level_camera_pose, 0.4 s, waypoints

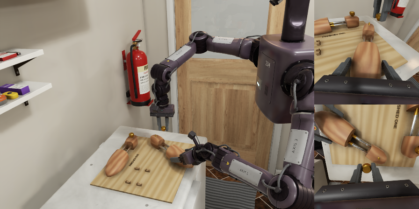R -11 647 1128, 1 100 -1, -97 1 23, 25. L 58 718 995, -55 50 66, 77 0 64, 84. Base. Camera 752, -3 42 91, 100 7 0
R497662532501600499403501523025 L515680499445550566577500564084 B500500500

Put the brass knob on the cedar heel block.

R487660532500600500400500510000 L514680499445550566577500564074
